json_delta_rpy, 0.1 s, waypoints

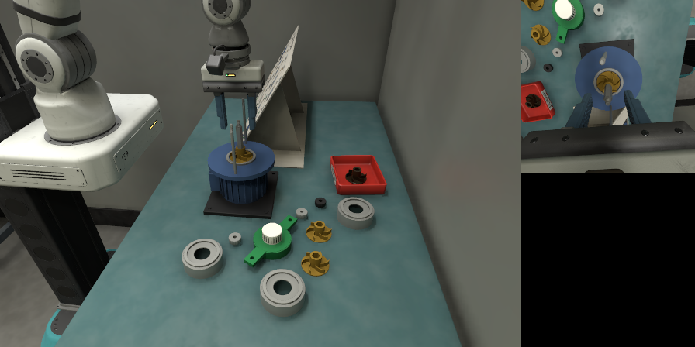R 433 -22 186, 1 0 -100, -100 -1 -1, 48. Base. Camera 581 -628 491, -14 81 -57, 99 15 -3

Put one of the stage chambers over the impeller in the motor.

{"arm": {"position": {"x": 6.4, "y": -72.4, "z": -17.6}, "rotation": {"roll": -0.1, "pitch": 0.8, "yaw": -0.1}, "grip": 0.78}, "base": {"forward": 0.1, "left": 0.0, "turn_left": 0.0}}
